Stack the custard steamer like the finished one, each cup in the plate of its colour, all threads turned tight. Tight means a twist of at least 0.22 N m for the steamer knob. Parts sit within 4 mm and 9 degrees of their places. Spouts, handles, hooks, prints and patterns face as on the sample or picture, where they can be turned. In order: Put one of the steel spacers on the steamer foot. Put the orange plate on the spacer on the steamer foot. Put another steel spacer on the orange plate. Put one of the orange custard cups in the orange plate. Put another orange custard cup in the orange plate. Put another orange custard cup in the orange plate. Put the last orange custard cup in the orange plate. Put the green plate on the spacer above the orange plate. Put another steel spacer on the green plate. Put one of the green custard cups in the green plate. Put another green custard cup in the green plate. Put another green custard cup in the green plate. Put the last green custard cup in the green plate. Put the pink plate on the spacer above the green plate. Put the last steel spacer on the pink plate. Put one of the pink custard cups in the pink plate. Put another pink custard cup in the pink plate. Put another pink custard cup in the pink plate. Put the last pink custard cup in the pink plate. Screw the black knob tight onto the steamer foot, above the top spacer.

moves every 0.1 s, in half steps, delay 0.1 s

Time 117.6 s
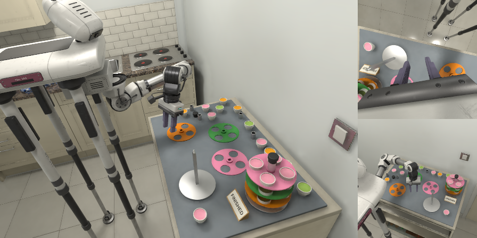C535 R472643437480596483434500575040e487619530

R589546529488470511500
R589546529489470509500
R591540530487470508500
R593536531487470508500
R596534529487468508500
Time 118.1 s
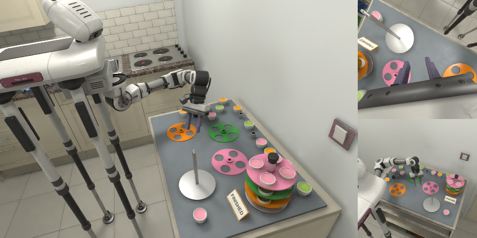C535 R500656446478590463414500551040e479637545

R596532529485468506500
R597530532485470506500
R597532532486470504500
R597536532484468503500
R594536533484468503500
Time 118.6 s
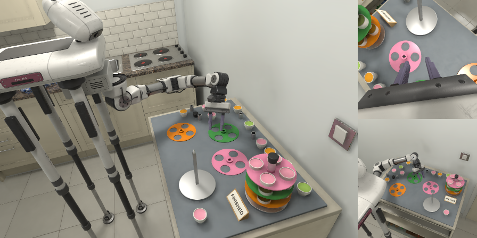C535 R524664453485583447404500527040e476645548

R594536533485470501500
R594538533485470499500
R593540532485474499500
R592542534488478498500
R593542532490482499500
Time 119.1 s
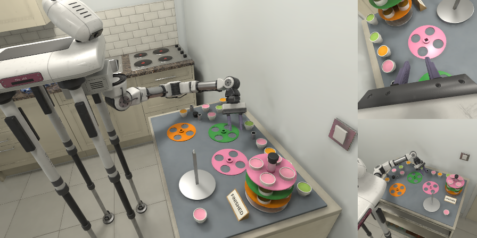C535 R550674463499574433400500501040e474654547

R591542532492486498500
R579538528496490499500
R564532523
R543520516501498498500
R525510508
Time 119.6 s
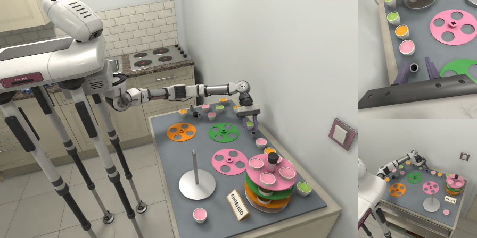C535 R571685471506571430400499491040e481655536

hold
R503498499
hold
hold
R503516499498500499500
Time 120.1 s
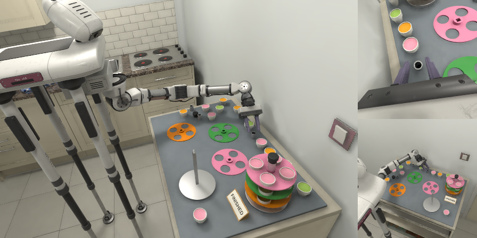C535 R573685471506571430400500491040e481654535

R503530497
R503532497
R501526498500500500460
R500518500
R499512502
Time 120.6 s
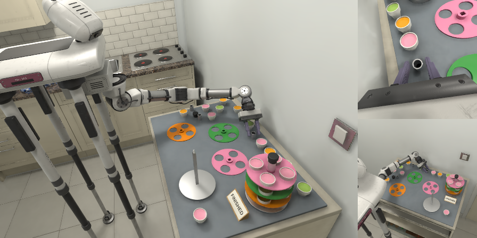C535 R573692471507570429400500491040e481657534

R499508502
hold
hold
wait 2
R500488500
R499472497
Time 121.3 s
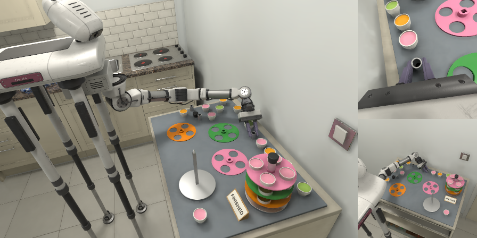C535 R573693471507570429400500491024e481658534

R496446494
R490428491
R477418480500504500500
R464416469500508500500
R449426456498512499500
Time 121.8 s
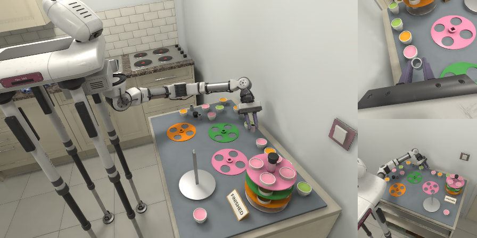C535 R568674466505571429400501494024e481650538

R438436446497518501500
R431450440499522502500e503494497
R428458436500524500500e504498493
R425464433500526500500
R424464435499528502500
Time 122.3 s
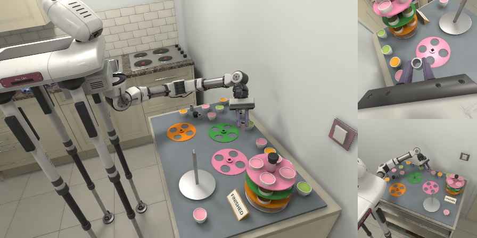C535 R551661452493571430401501511024e481649538

R426462436499528502500
R428460436500526500500
R426456438500526500500
R428454438497526501500
R429454439499526502500
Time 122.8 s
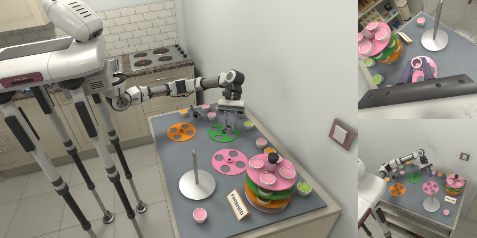C535 R531650435475571434407501536024e485645533

R429456439500526500500
R426458438500526500500
R426462438500524500500
R424470435500522500500
R424478435499518502500
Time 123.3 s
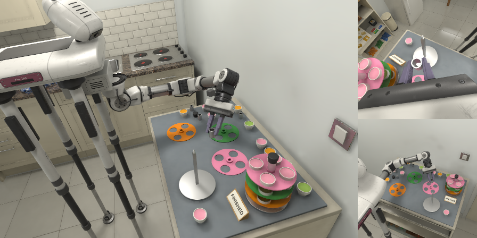C535 R511639418460571442418500557024e490639523

R429490439499512502500
R439500448498508499500
R456506462
R472508476500502500500
R487504487
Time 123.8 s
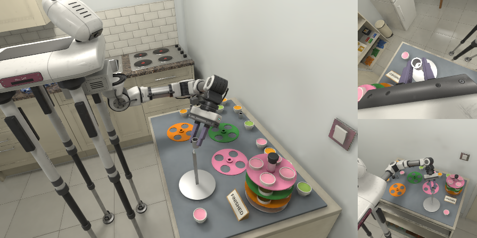C535 R494638404455571445423501564024e493637513

hold
hold
R499500502
hold
R500502500
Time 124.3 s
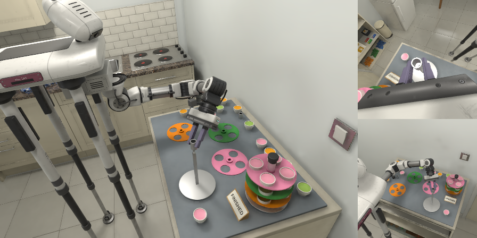C535 R493639403455571446423500564024e494638512

R500510500499500502500
R498522499
R498528499
R500528500
R500528500
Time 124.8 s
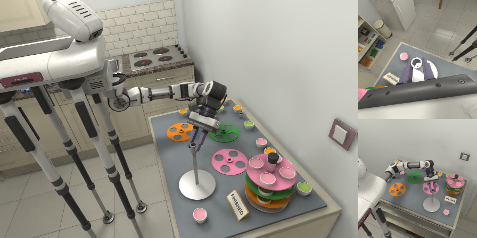C535 R493644403454570446423500564024e493641513

R500532500
R500544500
R500558500
R500572500
R500580500
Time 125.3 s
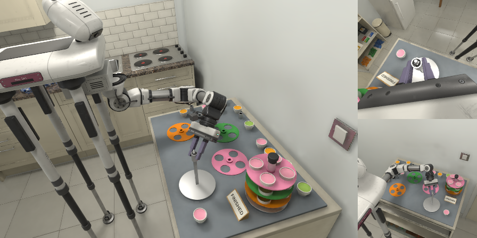C535 R493658403454570445423500564024e491649515

R499584502
R500584500
R500580500
R500576500
R500564500
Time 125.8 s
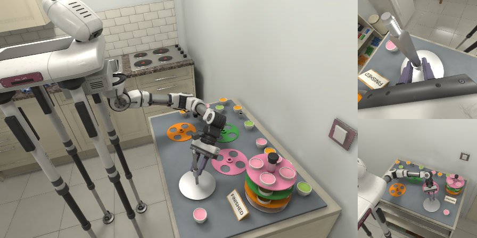C535 R494679403454570445423500564024e488659517

R499550502
R500534500
R500524500
R500516500
R500510500500500500516
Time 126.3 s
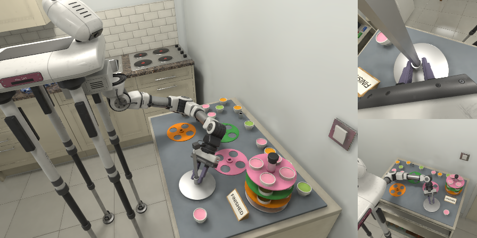C535 R494690403455571446423500564024e485666517

R500506500
hold
hold
hold
hold
